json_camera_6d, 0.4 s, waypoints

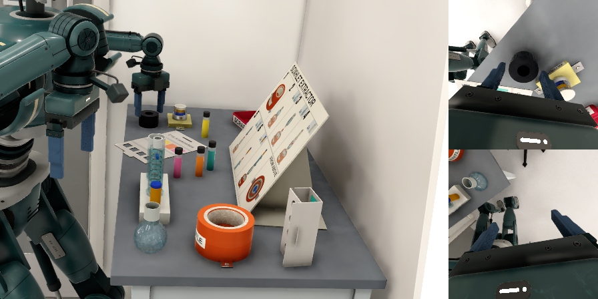R -256 12 1012, -11 92 38, -19 36 -91, 110. L -235 -122 1870, -10 92 38, 75 -18 63, 71. Base. Camera 1539, 10 -92 -39
{"right": {"position": [-0.256, 0.012, 1.012], "rotation": [0.975, 0.172, -0.138, -0.193, 0.361, -0.913], "gripper": 0.110}, "left": {"position": [-0.235, -0.122, 1.870], "rotation": [-0.648, -0.352, 0.675, 0.755, -0.182, 0.630], "gripper": 0.071}, "base": [0.000, 0.000, 0.000]}

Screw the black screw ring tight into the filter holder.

{"right": {"position": [-0.256, 0.012, 1.012], "rotation": [0.975, 0.172, -0.138, -0.193, 0.361, -0.913], "gripper": 0.110}, "left": {"position": [-0.237, -0.102, 1.878], "rotation": [-0.648, -0.351, 0.676, 0.755, -0.183, 0.629], "gripper": 0.071}, "base": [0.000, 0.000, 0.000]}
